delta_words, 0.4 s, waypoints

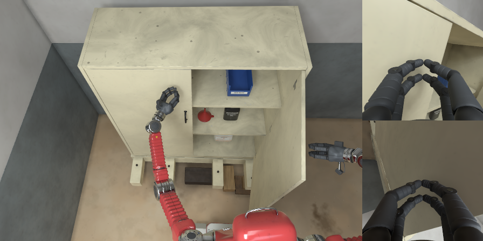R 550 1169 458, -58 68 45, -81 -46 -36, 0, tips 18 -8 146, 18 5 146, -18 6 146, -18 -7 146. L -99 1212 835, 46 -10 88, 87 -16 -47, 0, tips 18 10 147, 18 -6 147, -18 -7 147, -18 8 147. Camera 2656, -4 88 47, 100 5 0

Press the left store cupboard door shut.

R right 0t500503499i500496499m500496498r500504498 L right 4 down 1 away 33 tipnear 1 ccw 4t500482491i500526485m500526485r500473485
